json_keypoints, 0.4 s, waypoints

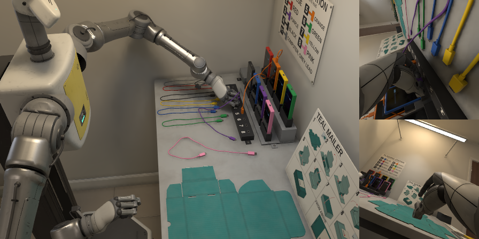R 280 -237 94, 84 31 -45, 48 -1 88, 9, tips 17 33 122, 18 68 124, 7 47 81, -11 44 71. L 734 343 42, 87 6 -50, -4 100 5, 2, tips 18 -38 122, 19 -64 124, 7 -49 67, -11 -47 60. Base. Camera 398 -912 1025, 4 76 -65, 100 -8 -4
{"right": {"points": [179.1, -273.9, 147.6, 272.8, -236.7, 80.9, 286.6, -237.1, 106.3], "thumb": [16.7, 32.6, 122.0], "index": [18.0, 68.4, 123.8], "middle": [7.2, 47.0, 80.6], "ring": [-10.7, 43.8, 71.5]}, "left": {"points": [630.0, 335.6, 101.1, 733.6, 353.7, 42.3, 734.4, 331.6, 41.1], "thumb": [17.6, -38.3, 122.3], "index": [19.0, -64.1, 123.7], "middle": [6.6, -49.2, 67.2], "ring": [-11.3, -46.8, 59.5]}, "base": [0.0, 0.0, 0.000]}

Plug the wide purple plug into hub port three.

{"right": {"points": [179.0, -274.1, 147.6, 272.7, -236.9, 80.8, 286.5, -237.4, 106.2], "thumb": [16.9, 32.7, 122.0], "index": [17.9, 68.3, 123.8], "middle": [7.1, 47.1, 80.7], "ring": [-10.8, 44.0, 71.2]}, "left": {"points": [630.8, 335.4, 98.2, 734.5, 352.4, 39.4, 735.3, 332.4, 38.3], "thumb": [19.6, -55.3, 115.3], "index": [22.0, -46.1, 114.7], "middle": [6.6, -49.2, 66.7], "ring": [-11.3, -47.3, 59.4]}}
